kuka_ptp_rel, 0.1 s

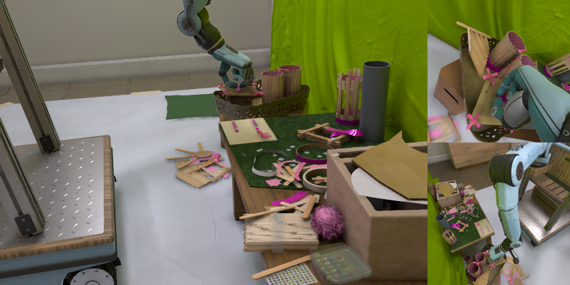R joints -27 77 16 103 56 -49 -15, 756 230 18, 1 -1 -100, 97 -26 1, 0, tips 18 37 106, 19 56 108, 7 44 64, -10 42 57, -21 41 52. Torso joints 324. Camera 429 -1150 458, 16 91 -39, 98 -20 -5

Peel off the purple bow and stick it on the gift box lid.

SET_thumb({thumb_x -0.2, thumb_y -1.0, thumb_z -0.1})
